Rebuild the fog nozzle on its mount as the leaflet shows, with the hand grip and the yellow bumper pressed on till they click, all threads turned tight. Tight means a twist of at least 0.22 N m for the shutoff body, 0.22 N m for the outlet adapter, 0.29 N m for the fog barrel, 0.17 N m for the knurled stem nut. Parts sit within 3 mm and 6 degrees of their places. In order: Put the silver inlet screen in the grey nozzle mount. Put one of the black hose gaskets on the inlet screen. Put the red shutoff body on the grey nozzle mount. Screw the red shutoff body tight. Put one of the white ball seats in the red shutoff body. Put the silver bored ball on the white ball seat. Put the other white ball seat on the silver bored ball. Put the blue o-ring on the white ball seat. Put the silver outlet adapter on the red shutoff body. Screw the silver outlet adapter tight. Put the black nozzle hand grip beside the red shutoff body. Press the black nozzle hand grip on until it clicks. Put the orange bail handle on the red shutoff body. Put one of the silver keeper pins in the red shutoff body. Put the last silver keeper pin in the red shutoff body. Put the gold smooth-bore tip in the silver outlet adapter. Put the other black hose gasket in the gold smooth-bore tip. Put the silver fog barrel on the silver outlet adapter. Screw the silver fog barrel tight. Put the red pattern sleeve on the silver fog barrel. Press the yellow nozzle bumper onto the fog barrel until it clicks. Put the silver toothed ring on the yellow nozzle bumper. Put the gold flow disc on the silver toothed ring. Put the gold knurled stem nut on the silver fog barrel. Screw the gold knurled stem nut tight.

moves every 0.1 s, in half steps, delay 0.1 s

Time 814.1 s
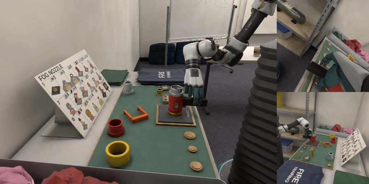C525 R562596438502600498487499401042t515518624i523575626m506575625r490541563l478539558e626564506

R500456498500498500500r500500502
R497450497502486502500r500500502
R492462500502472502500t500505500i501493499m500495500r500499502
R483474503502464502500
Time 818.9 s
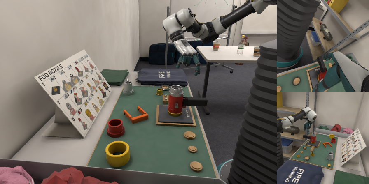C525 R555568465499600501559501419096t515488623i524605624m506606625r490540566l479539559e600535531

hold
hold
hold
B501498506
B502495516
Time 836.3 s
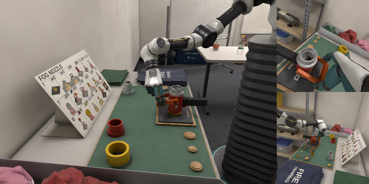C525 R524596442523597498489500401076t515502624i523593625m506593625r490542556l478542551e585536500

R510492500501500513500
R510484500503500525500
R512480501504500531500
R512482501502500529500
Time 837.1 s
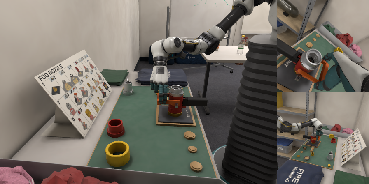C525 R526594442501600500489500401076t515502624i523593625m506593625r490542556l478542551e593547509

hold
hold
hold
Rt502523499i499487500m500488499
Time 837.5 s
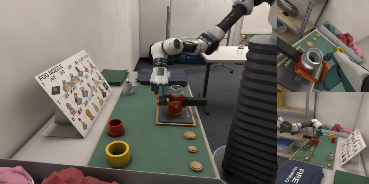C525 R526595442501600500489500401076t515502624i523593625m506593625r490542556l478542551e593547509

Rt499500500i500499500m500499500
Rt500498500i500502500m500502500
Rt500497500i500504500m500504500
Rt500491499i500510500m500511500r500499502l500499501
Rt500491499i500507500m500510500r501497503l501497503
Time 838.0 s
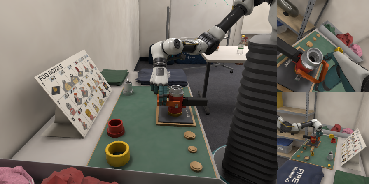C525 R525595442501600500489500401084t515497624i523597625m506596625r490542556l478541551e593547509

Rt500494500i500504500m500505500r500499506l501498505
Rr500500504
R504490499r500499503l500500502
R504476499r500500502l500500502
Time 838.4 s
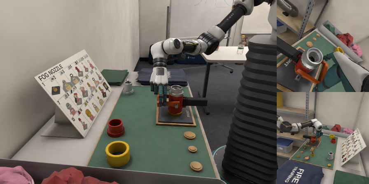C525 R525595442501600500489500401096t515490624i523603625m506604626r490540562l479539556e593547509

R504472501t500501500r500500502
Rr500500502
Rr500500502l501500502
R502496500r500500502
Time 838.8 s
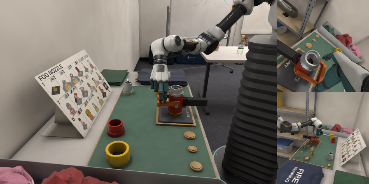C525 R526592442501600500489500401096t515491624i523603625m506604626r490540564l478539558e593547509

hold
Rl500500501
hold
Rt500499500i499501500m500493500
Ri496501499m499470494
Rt500498500i494502499m499448473
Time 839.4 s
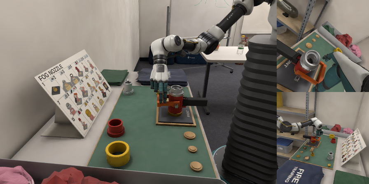C525 R525592442501600500489500401093t515490624i522603625m506592625r490540566l479539559e593547509

Rt500498499i493503498m500452456
Ri496504498m501473461
Rm501492479
Rm501498493
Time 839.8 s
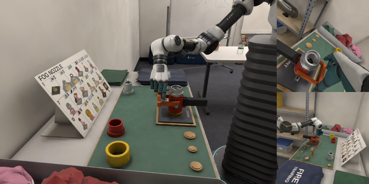C525 R525592442501600500489500401070t515488623i516602625m506545580r490540566l479539559e593547509

Rm500499494
hold
Rm500500497
hold
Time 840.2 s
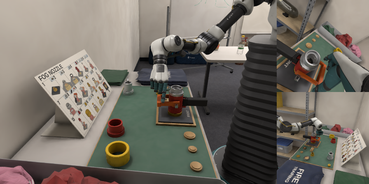C525 R525592442501600500489500401070t515488623i516602625m506544574r490540566l479539559e593547509

hold
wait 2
R505482505498516500500t500504501i499498500
R507470514498532502500t500518502i499488501
R509464526498540502500i500490500
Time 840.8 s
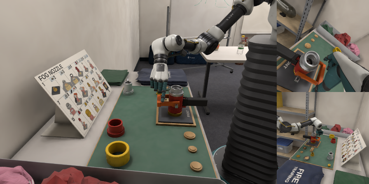C525 R526589443501600499478499402062t515493624i515597626m506544574r490540566l479539559e594549513

R512468537498540502500t500514501
R513476546498538502500t500511500i500494499
R515484552498540502500t500512500i500489500
R517492557498540502500t500511500i500488500
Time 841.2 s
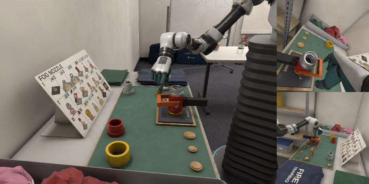C525 R528585452499600497452497412038t515512625i515585626m506544574r490540566l479539559e598551528

R518498559498538502500t500510500i500489500
R518506559498538502500t500509500i500488500
R518516557498540502500t500508500i500488500
R517528555498540502500t500502499i500495499
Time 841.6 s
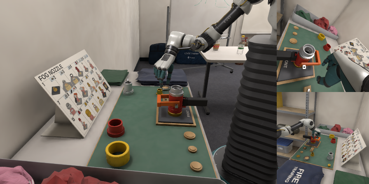C525 R531586464497600496430494429019t515523625i515570626m506544574r490540566l479539559e602551543

R514538548500540502500t502516496i502483496m500500498r500501498l500500499
R514550540500540502500t501504499i501495499m500499500r500501500l501500500
R512558529500538502500t501517495i502483495m500500498r500500498l500500499
R506558518500532502500t499496502i498506502m500500501r500500501l500500501
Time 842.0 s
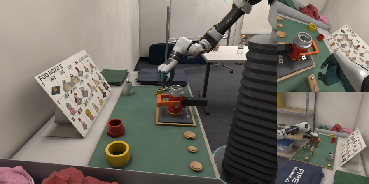C525 R533596473494600496413493451002t516533622i517558623m506543573r490541565l479539559e611555547

R502550509500524502500t500506499i500494499m500500499r500500499l500500499
R502530502500514502500t499492503i498510503m500500502r500500502l500500501
Rr500500501
hold
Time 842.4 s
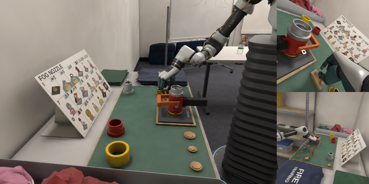C525 R533603475493600496408492462006t515531624i515562625m506543574r490540566l478539559e616559544

hold
hold
Ri500501500
R501498496
hold
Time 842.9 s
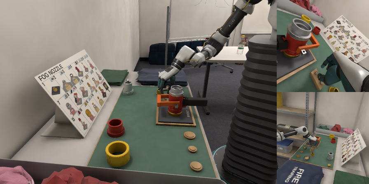C525 R533603474493600496408492462010t515529625i515565625m506544575r490540566l478539560e616559543

R501498496
R500498498
hold
hold
R504512499502500500500
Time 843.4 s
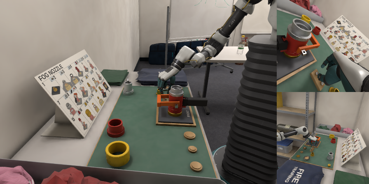C525 R533604474493600496408492462010t515529625i515565625m506544575r490540566l478539560e616559543

R506528499
R506534499
R504526499
R502514498
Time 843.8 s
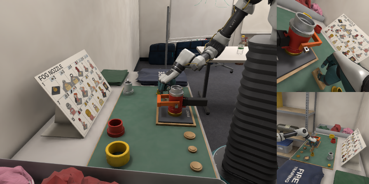C525 R534609474493600497408492461010t515529625i515565625m506544575r490540566l478539560e619561541

hold
hold
Rt500506500i500496500
hold
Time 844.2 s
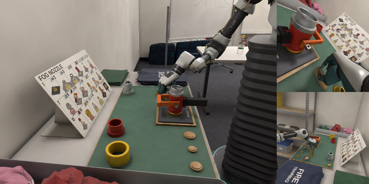C525 R534610474493600497408492461009t515530625i515564625m506544575r490540566l478539560e619561540

Rt500506500i500495500
Rt500506500i500495500
Rt500506500i500495500
Rt500504500
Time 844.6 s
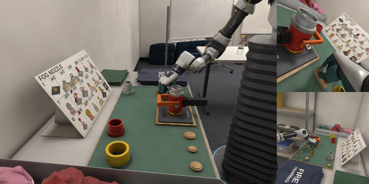C525 R534610474493600497408492461001t515535625i516559626m506544575r490540566l478539560e619561540

Rt501505498i501495498m500500499r500500499l501500499
Rm500500497r500500497l501501498
Rl501500497
Rm500500497r500500497
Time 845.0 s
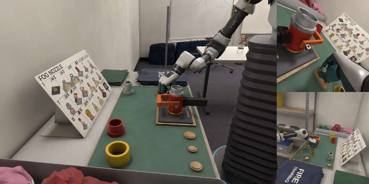C525 R534610474493600497408492461000t515536625i516558625m506544572r490540564l479539558e619561540

Rm500500497l500500498
hold
Rm500500498r500501498l500501499
R502494498
R500482498
R500466498
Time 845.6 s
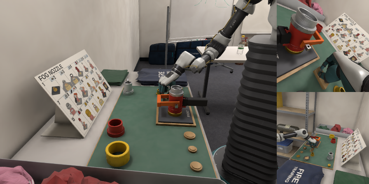C525 R534610474493600497408492462000t515536625i516558625m507544569r490541561l479540555e619561541

R500448498500504500500
R503440495500508500500
R509442479500518500500
R514448462502528500500
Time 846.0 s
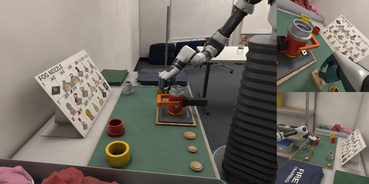C525 R534600474492600497407492465000t515536625i516558625m507544569r490541561l479540555e617560541

R522448443502534500500
R525448432500536500500
R525454430500534500500
R524462436500532498500
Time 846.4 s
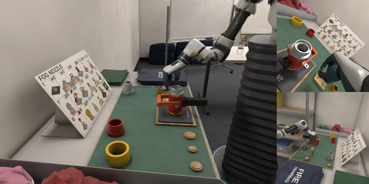C525 R538590462492600499401492488000t515536625i516558625m507544569r490541561l479540555e622566518

R519478451500532498500
R513494466500530500500
R508500483502520500500
R506498493
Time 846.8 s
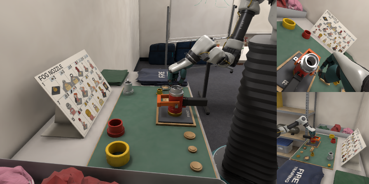C525 R542587453493600501401493510000t515536625i516558625m507544569r490541561l479540555e626565503

hold
hold
hold
hold
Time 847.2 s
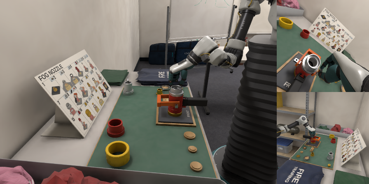C525 R542587453493600501401493511000t515536625i516558625m507544569r490541561l479540555e626565502

R502504500
R502508500
R502508500
R502500500
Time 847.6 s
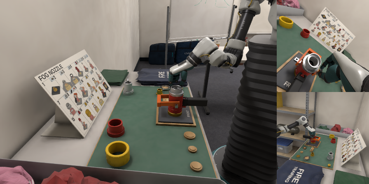C525 R542589453493600501401493511000t515536625i516558625m507544569r490541561l479540555e626565502

hold
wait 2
R502504500
R502514500
R502518500
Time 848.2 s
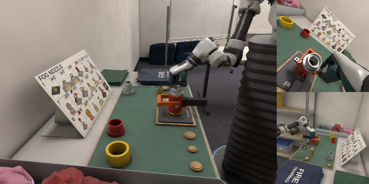C525 R542590453493600501401493511000t515536625i516558625m507544569r490541561l479540555e626565503

R502516498
R502508498
hold
hold
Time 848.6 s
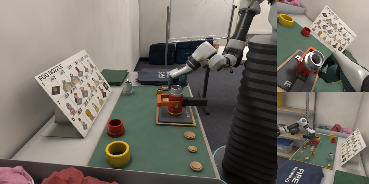C525 R542593453493600501401493511000t515536625i516558625m507544569r490541561l479540555e627566503

R504498501t501504499i500497499
Rt500501500i500499500
Rt500499500i500501500
Rt500497500i500503500
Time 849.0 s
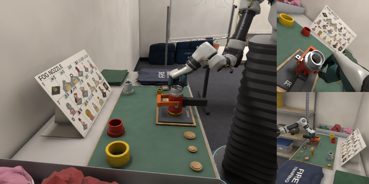C525 R542593453493600501401493511001t515535625i516559625m507544569r490541561l479540555e627566503

Rt500495500i500505500
Rt500491500i499509500m500500502r500500502l500500502
Ri499507500r500499503l500499502
Ri499504500m500500502r500499504l500499503
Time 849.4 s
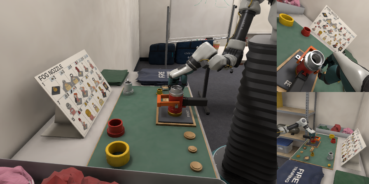C525 R542593453493600501401493511012t515528625i515566625m507544570r490541562l479540556e627566503

Rt500499500m500500502l500500502
Rm500500502r500500502l500500502
R502494500m500500502
R500482502504498499500m500500502
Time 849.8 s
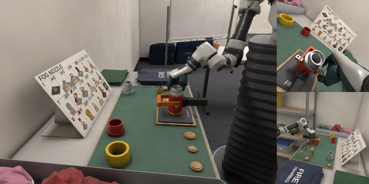C525 R542593453493600501401493511015t515526625i515568625m507544573r490540565l478539559e627566503

R498474508510494500500t500502500i500499500r500500501
R494484529520488500500t501506499i501495499m499500500r500500499l501500499
R490504557529484498500t500502500i500499500m499500501r500500501l501500500
R484522583533484499500t500505499i500496499m500500499r500500499l500500499
